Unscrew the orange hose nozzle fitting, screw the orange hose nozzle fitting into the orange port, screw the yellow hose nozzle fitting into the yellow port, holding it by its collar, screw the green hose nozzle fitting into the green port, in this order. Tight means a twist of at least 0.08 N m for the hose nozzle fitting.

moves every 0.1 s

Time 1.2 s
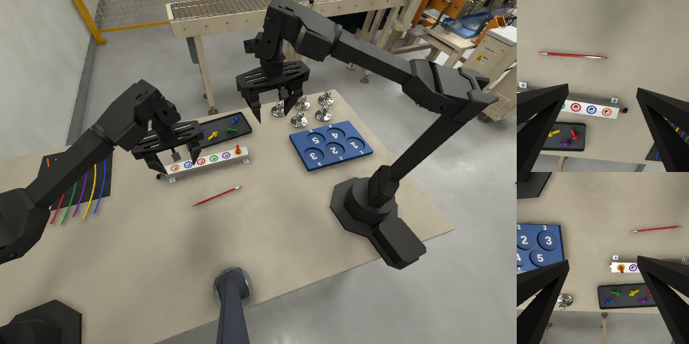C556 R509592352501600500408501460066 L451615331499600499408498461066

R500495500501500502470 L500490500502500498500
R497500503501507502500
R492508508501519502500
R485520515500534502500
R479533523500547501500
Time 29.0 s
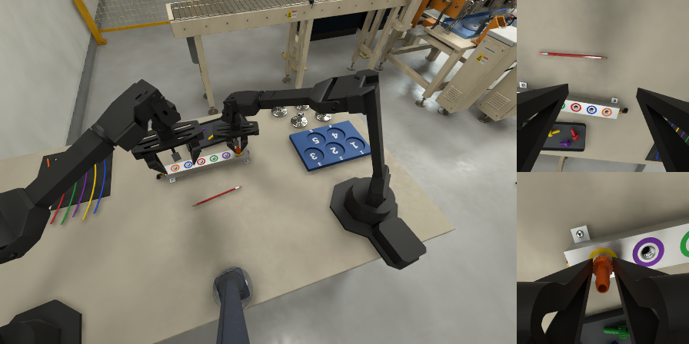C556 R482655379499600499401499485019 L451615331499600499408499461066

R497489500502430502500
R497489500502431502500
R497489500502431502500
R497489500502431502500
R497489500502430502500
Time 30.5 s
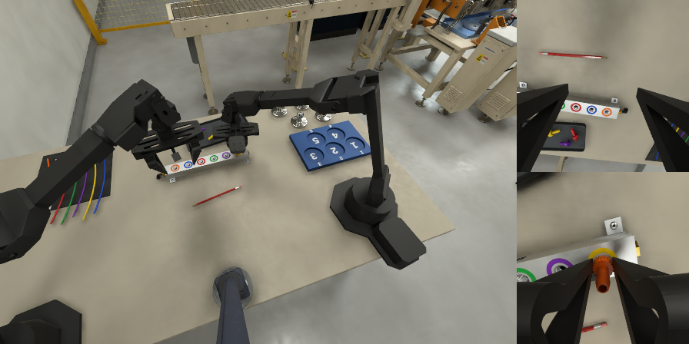C555 R482655379500600499597500524019 L451615331499600499408499461066

R497489501502431503500
R497489501502441503500
R497489501502463503500
hold
hold
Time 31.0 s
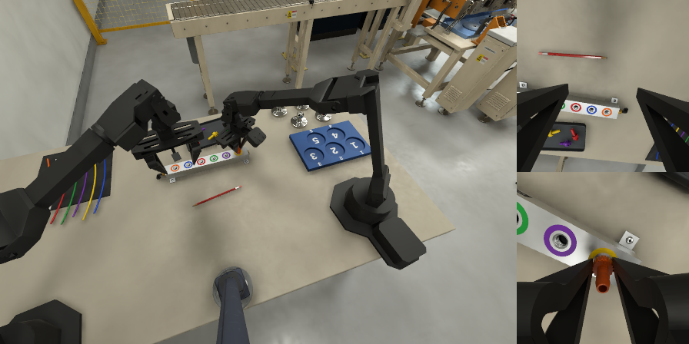C555 R482655379500600499564501577019 L451615331499600499408499461066

R497491501501500502500
hold
hold
hold
R497492501501501502510
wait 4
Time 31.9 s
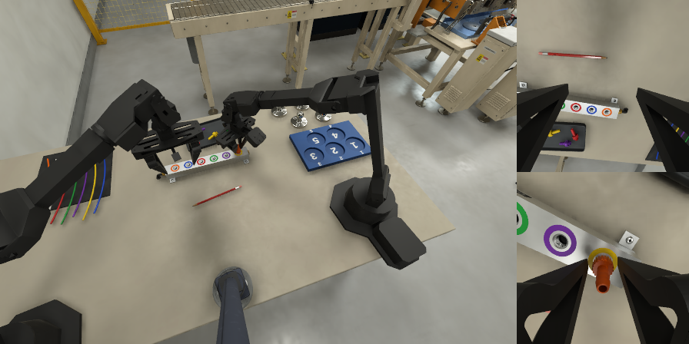C556 R482655379500600499565501576029 L451615331499600499408499461066

R497491501501515503500
R496490501501538503500
R496489501500557503500
R497489501500566502500
R497489501500568502500
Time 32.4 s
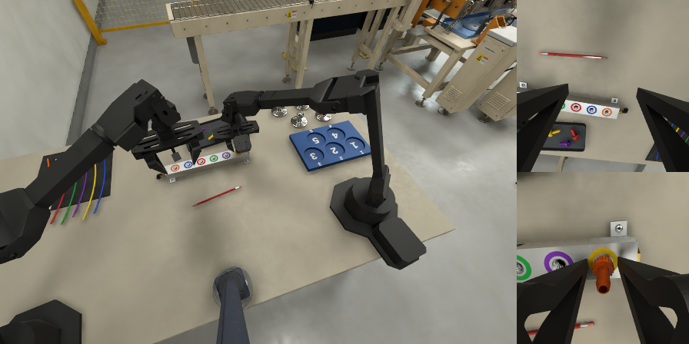C556 R482655379499600499598501520029 L451615331499600499408499461066

R497489501500569502500
R497489501500569502500
R497489501500569502500
R497489501500569502500
R497489501500569502500
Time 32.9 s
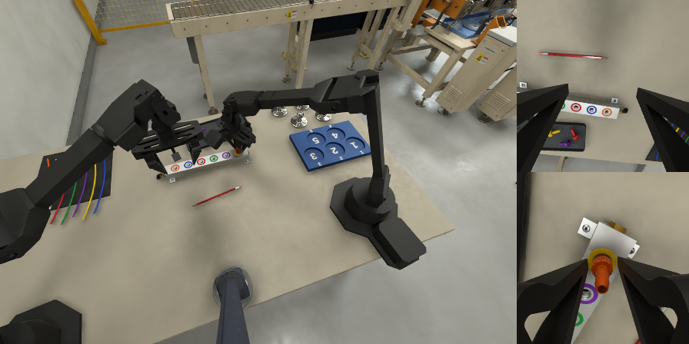C556 R482655379500600499574500433029 L451615331499600499408499461066

R497489501500569502500
R497489501500569502500
R496489501500569502500
R496489501500569503500
R496489501500569503500
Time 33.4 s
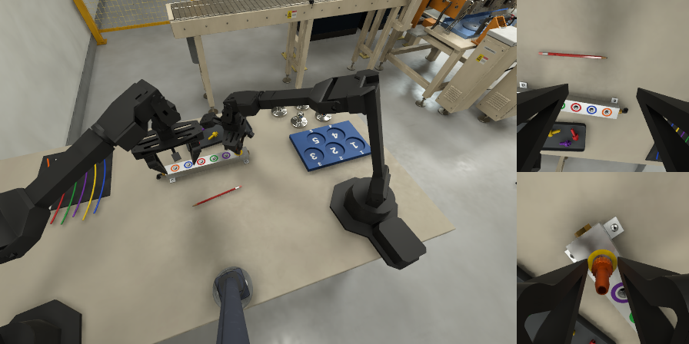C556 R482655379500600499469499405029 L451615331499600499408499461066

R496489501500569503500
R496489501500569502500
R496489501500569502500
R496489501500569502500
R496489501500569502500
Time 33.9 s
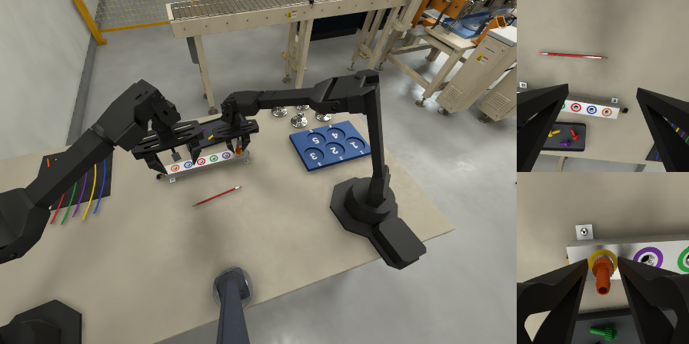C556 R482655379500600499402500479029 L451615331499600499408499461066

R496489501500569502500
R496489501500569502500
R496489502501569502500
R496489502501569502500
R496489502501568503500
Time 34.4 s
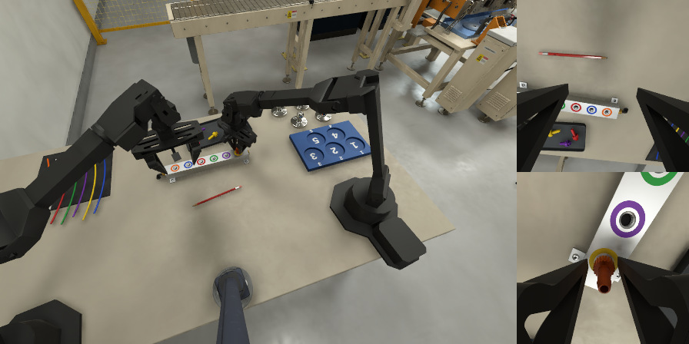C556 R482655379500600499433501574029 L451615331499600499408499461066

R496489501500568503500
R496489501500568503500
R496489501500568503500
R496490501501553502500
R496490501501530503500
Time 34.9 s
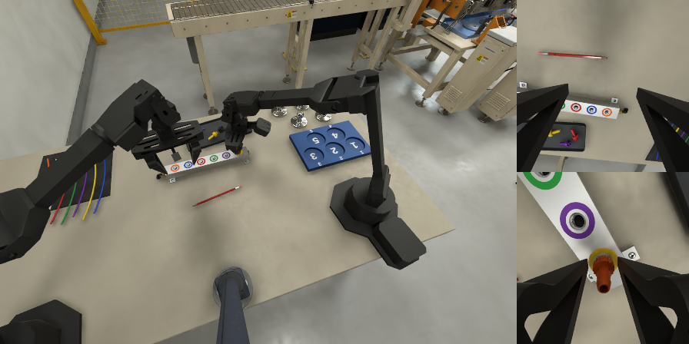C556 R482655379500600499520501598029 L451615331499600499408499461066

hold
hold
R497490501501501502471
hold
hold
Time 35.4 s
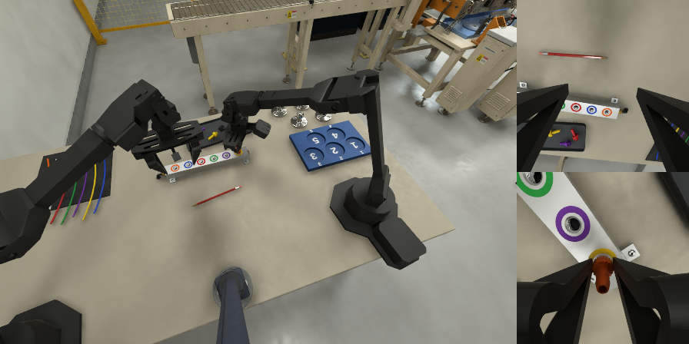C556 R482655379500600499525501597019 L451615331499600499408499461066

hold
R497490501501494503500
R496490501501475503500
R496490501502456503500
R496490501502443503500
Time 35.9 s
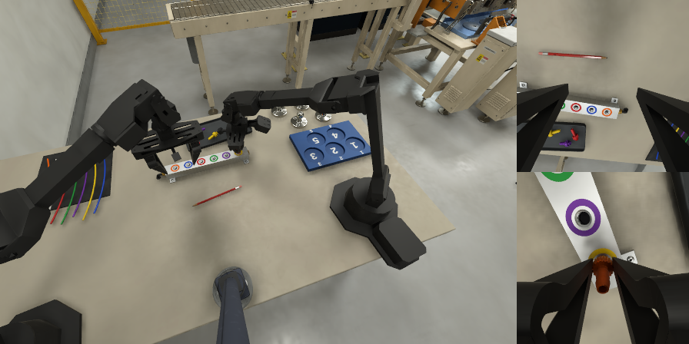C556 R482655379499600499492501600019 L451615331499600499408499461066

R496490501502440503500
R496490501502439503500
R496490501502439503500
R496490501502438503500
R496489501502438503500
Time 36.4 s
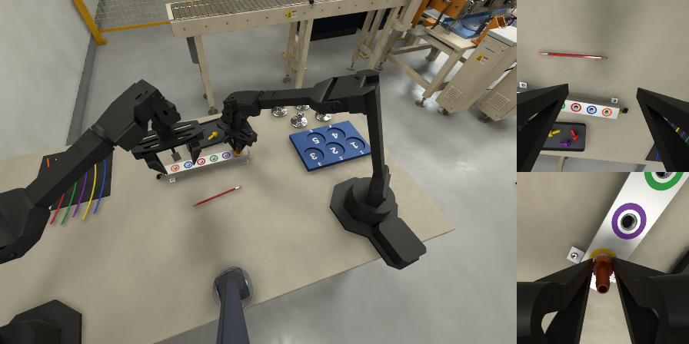C555 R482655379499600499416500554019 L451615331499600499408499461066

R496489501502439503500
R496490501502439503500
R496490501502438503500
R496490501502438503500
R496490501502439503500
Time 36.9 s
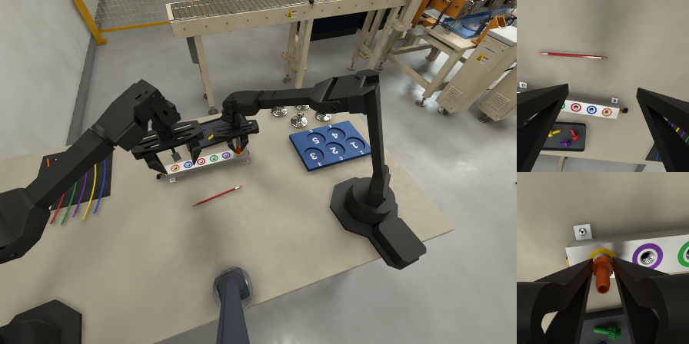C555 R482655379499600499406499465019 L451615331499600499408499461066

R496490502502439503500
R497490502502439502500
R497490502502445502500
R496490502502463502500
hold
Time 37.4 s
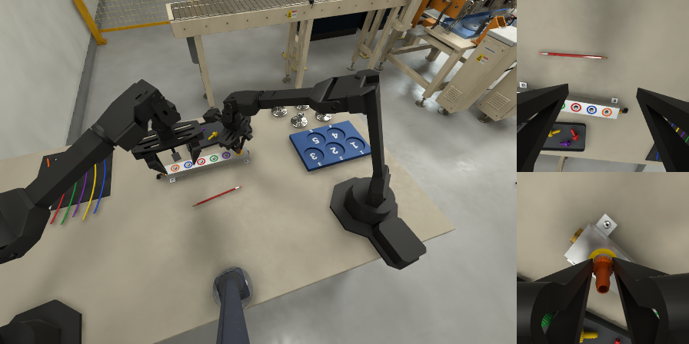C556 R482655379500600499457499410019 L451615331499600499408499461066

hold
R497491502501500502500
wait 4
R497491502501500502500
hold
hold
hold
R497491502501500502517
hold
hold
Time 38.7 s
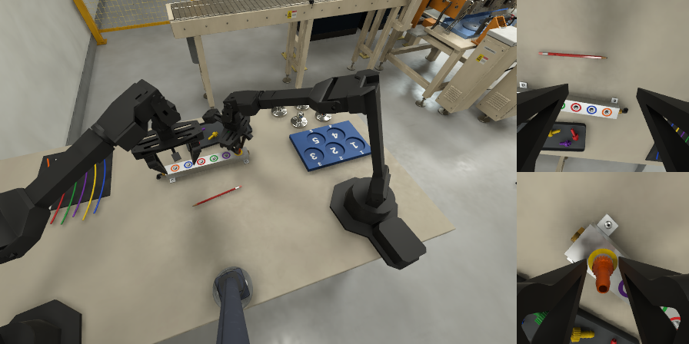C556 R482655379500600499458499409030 L451615331499600499408499461066

hold
R497490501502500504500
R496486501505501510500
R496482501508502517500
R495475502511503524500
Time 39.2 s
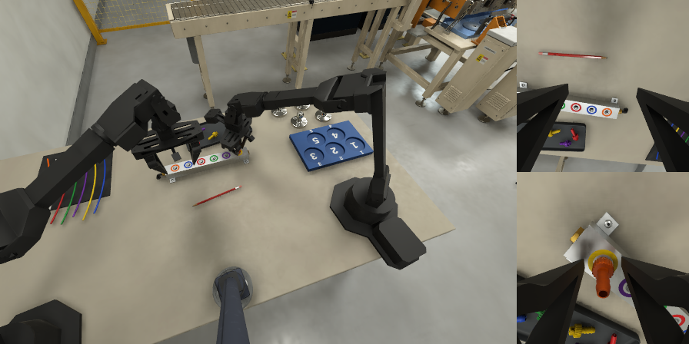C556 R482655379491600503457499410036 L451615331499600499408499461066

R495475503513503528500
R495481503514503529500
R496487503512503526500
R497492502
R498496501
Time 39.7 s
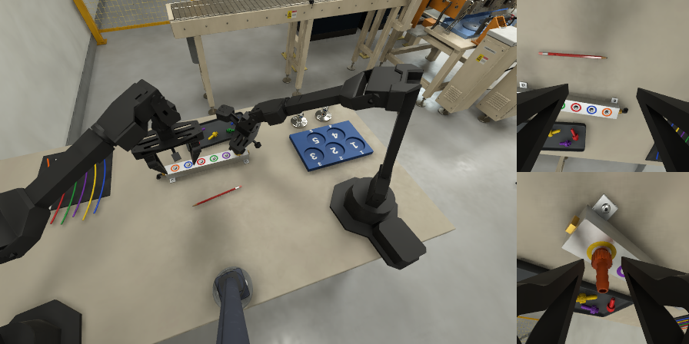C556 R482654380464592517455499411036 L451615331499600499408499461066

R498497501
R498497501501500503500
R498498502
R498498502
hold
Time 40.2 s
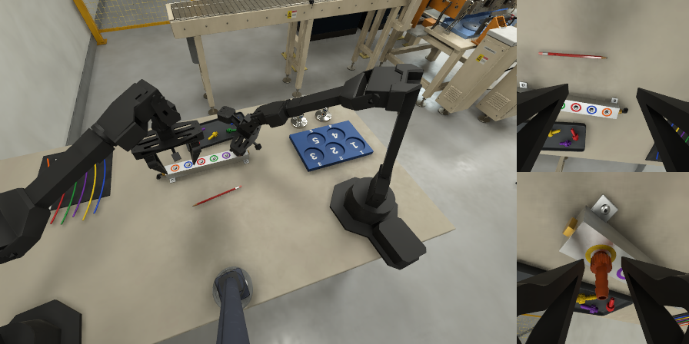C556 R481655380462591518455498411036 L451615331499600499408499461066

hold
hold
R499498501501501501464
hold
hold
hold
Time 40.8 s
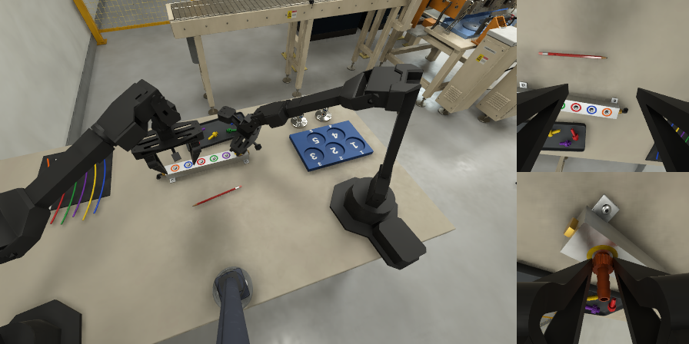C556 R482655380462591518454499411019 L451615331499600499408499461066

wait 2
R499496500
R498494501
R497490501501499501500
R497486501501499502500
R496480501501499503500
R495473502
R495466502502500504500
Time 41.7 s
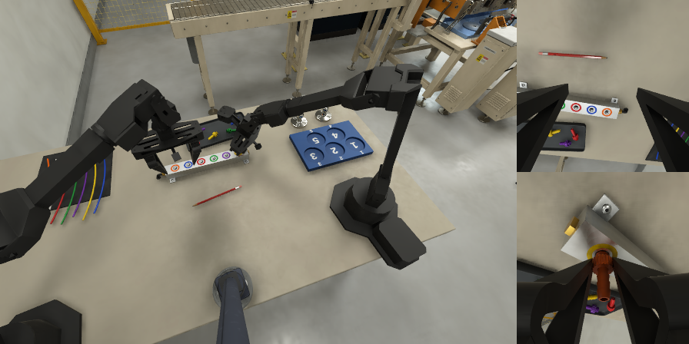C556 R482654380462591518455499411019 L451615331499600499408499461066

R494464503
R494466503
hold
hold
hold
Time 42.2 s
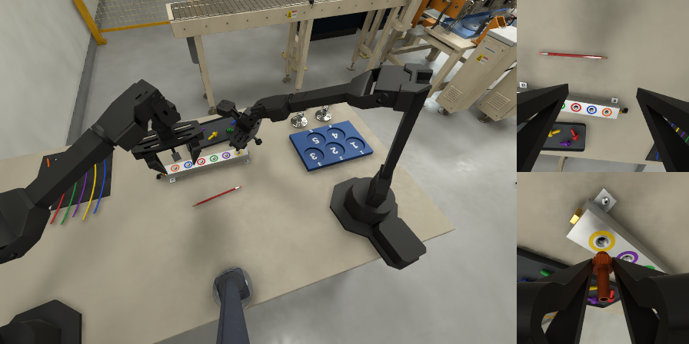C556 R482649380462591518455499411019 L451615331499600499408499461066

hold
R482479498502499503500 L487490495
R469476493501498502500 L474490490
R453476486501496501500 L455486484504500496500
R444482480500495499500 L440481480505499495500
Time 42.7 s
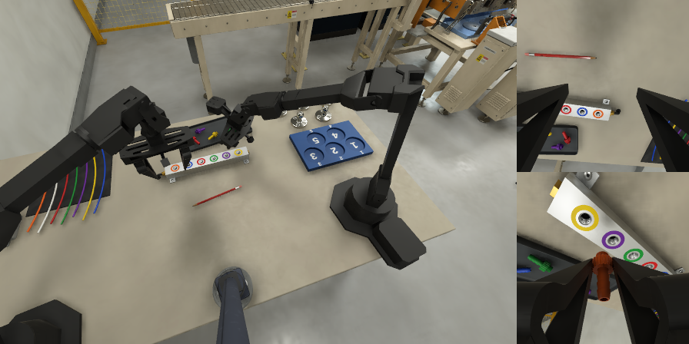C556 R473644377462591517456499410019 L443616327499600498408498462066

R437485478500494500500 L431482476505498494500
R435487478501494500500 L430485474
R433488479501494501500 L441488477504499495500
R433489479501495501500 L456490482
R433489478501495501500 L474491488
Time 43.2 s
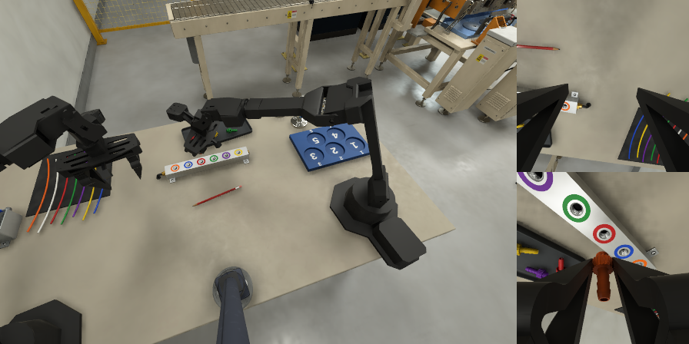C556 R450643369463592514463499407019 L420614320503600500408503460066

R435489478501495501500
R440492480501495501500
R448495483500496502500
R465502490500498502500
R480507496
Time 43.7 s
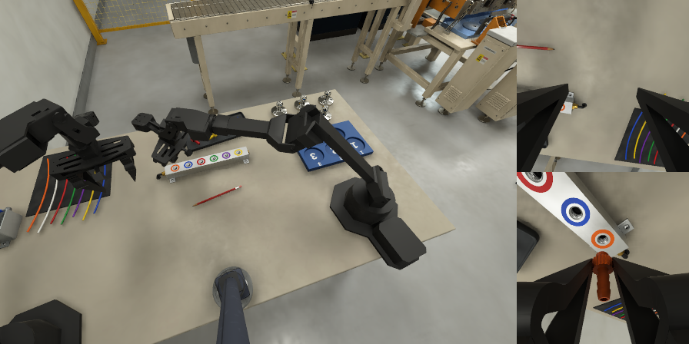C556 R428645361463592512469500405019 L417615318503600500408503460066

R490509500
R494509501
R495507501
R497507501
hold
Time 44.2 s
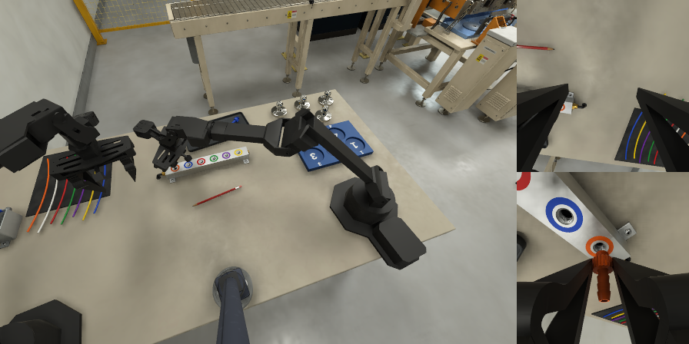C556 R426651361462592512469500405019 L417615318503600500408503460066

hold
hold
hold
R498492502501500505500
R497489503502500508500
R496481504504501514500
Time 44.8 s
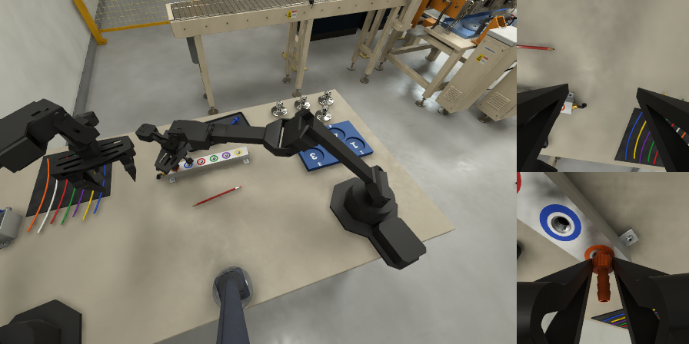C556 R426654361461591512469500405019 L417615318503600500408503460066

R495473505505501518500
R496473505505501518500
R496474504504500515500
R496476501
R496478500
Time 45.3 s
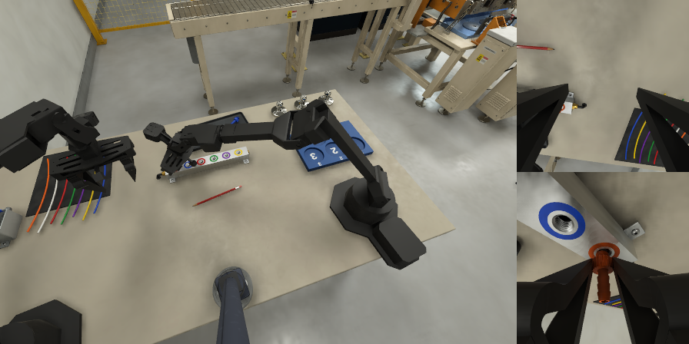C556 R426654363448584516468499405019 L417615318503600500408503460066

R497480501
R497481503
R498483503501500504500
R498485503
R498487503501500503500
R498489502
R498490502501500502500
R498491502
hold
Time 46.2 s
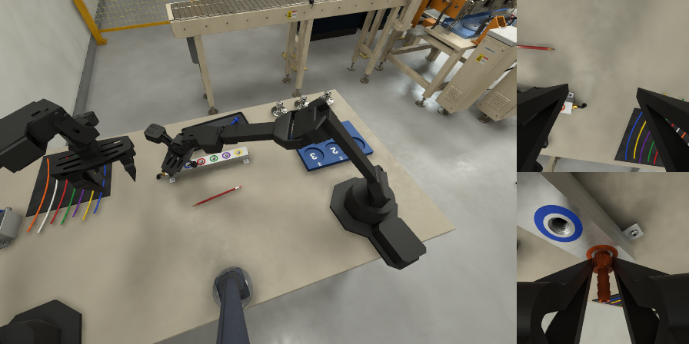C555 R426655362447583517469499405019 L417615318503600500408503460066

hold
R496485501501500503500
hold
hold
hold
R496485501501500503519 L500490499503500498470
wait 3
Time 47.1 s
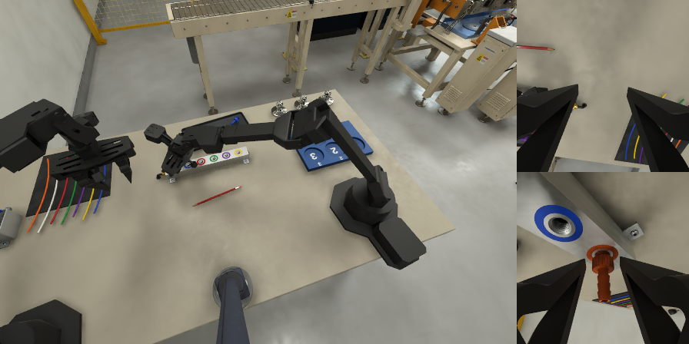C556 R426655363447583517469499405037 L417615318503600500408503460043

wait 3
R497484501
R498482501
R497476501
R497470500501500504500 L500492503503496498500
R497463499 L502496511503486498500
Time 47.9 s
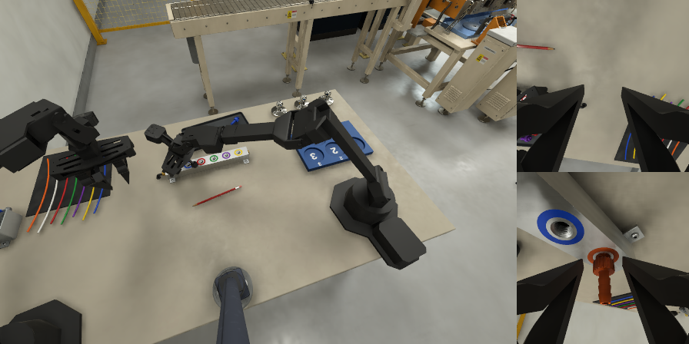C556 R427655362448584517468499405038 L417615318503600500409503459036

R497452498501499506500 L505501522502472498500
R501439497501499506500 L508508533501459498500
R511432497500499504500 L510513540500450498500
R527434500499499499500 L511515544500446498500
R544443504497500493500 L512514546500445498500
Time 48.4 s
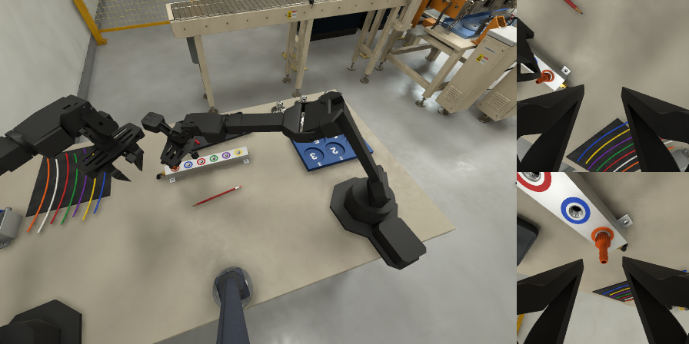C556 R432642361450585515470499405038 L420621331504600500453502412036

R558455510496500489500 L512514547500445498500
R565464514495501486500 L512514547500444499500
R568469514495501485500 L511514547499444499500
R569471513495501485500 L510515547499444499500
R571472512495501485500 L509515546500445499500
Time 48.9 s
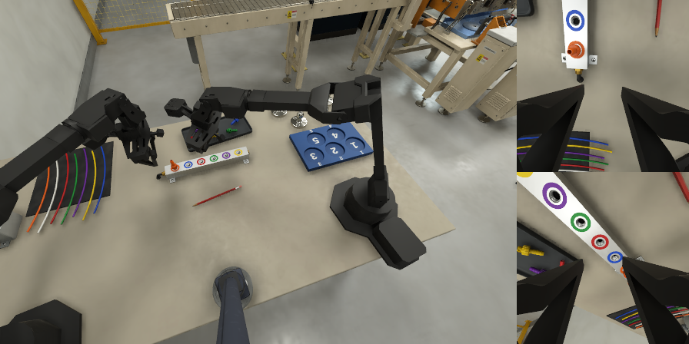C556 R458635366473596508469500405038 L425630349503600500533499406036

R571472513495500485500 L508516544500447499500
R572473515495500484500 L507518540500452499500
R566475515495501485500 L505520532500461499500
R555478511496501488500 L503522521501476499500
R539481507497501492500 L501520511
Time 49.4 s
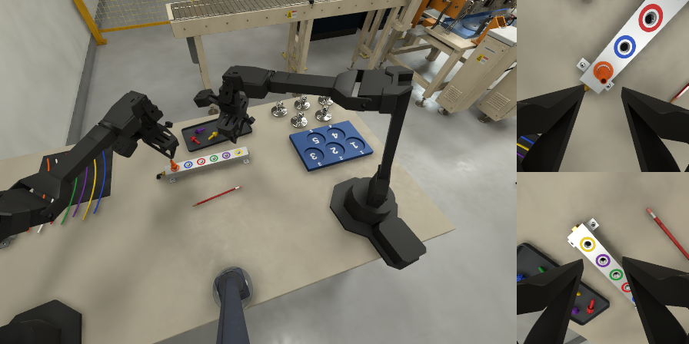C556 R484630372496600501469499405038 L427641361503600500580498440036

R522484502 L501514507
L501511503
L500505502501499500500
R502487500
hold
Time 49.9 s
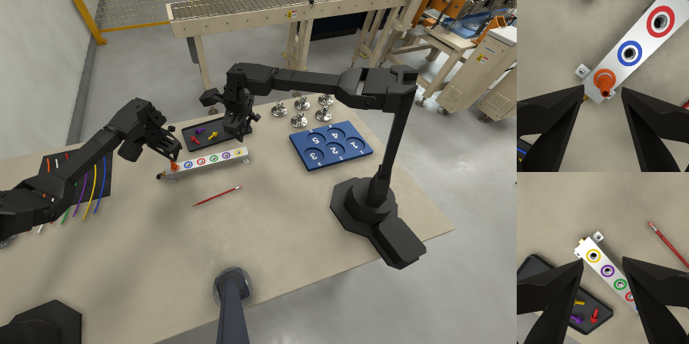C556 R488630372500600499468499405038 L427646362503600500580498441036

hold
L501499501501500499495
L502503500
L503508500
L503510499
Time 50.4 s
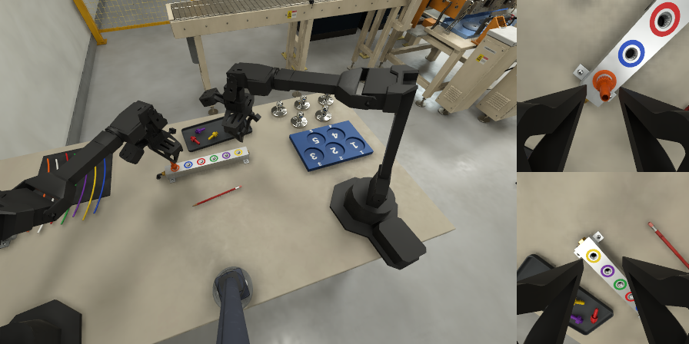C556 R488630372500600499468499405038 L427649362503600500581498441031

L504511499
L505512499
L505509499
L504507500
hold
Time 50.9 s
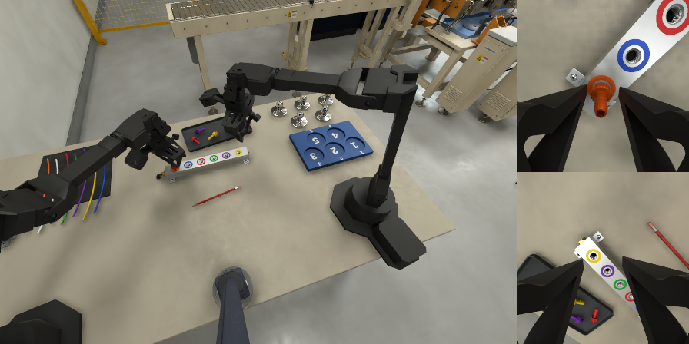C556 R488630372500600499468499405038 L428654361503600500580498441031

hold
hold
hold
L502497500501500500469
hold
hold
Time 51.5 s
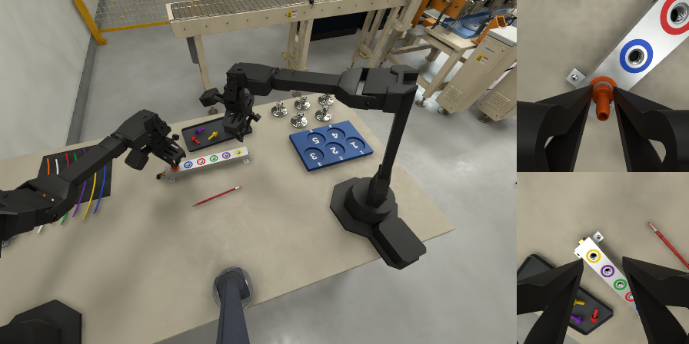C556 R488630372500600499468499405038 L428655361503600500580498441020

L503496500501500499500
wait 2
L503496500502512499500
L503496500502534500500
L503496500503555500500
L503496500503566500500
